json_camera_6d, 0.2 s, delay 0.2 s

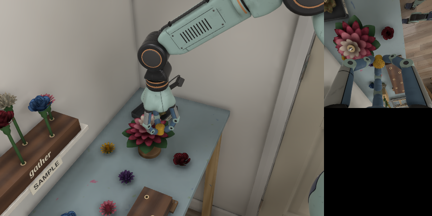R -7 55 887, 3 77 64, 28 61 -74, 21, tips 0 -17 146, 18 11 146, -16 9 146. Base. Camera 790, -3 -76 -65
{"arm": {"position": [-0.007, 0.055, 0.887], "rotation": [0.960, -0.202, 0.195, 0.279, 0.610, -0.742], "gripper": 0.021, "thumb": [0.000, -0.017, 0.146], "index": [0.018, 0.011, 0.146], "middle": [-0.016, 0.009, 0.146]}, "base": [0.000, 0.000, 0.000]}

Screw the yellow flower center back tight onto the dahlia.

{"arm": {"position": [-0.047, 0.011, 0.933], "rotation": [0.711, -0.471, 0.521, 0.702, 0.443, -0.557], "gripper": 0.007, "thumb": [0.000, -0.002, 0.138], "index": [-0.003, -0.002, 0.133], "middle": [0.005, -0.003, 0.133]}, "base": [0.000, 0.000, 0.000]}
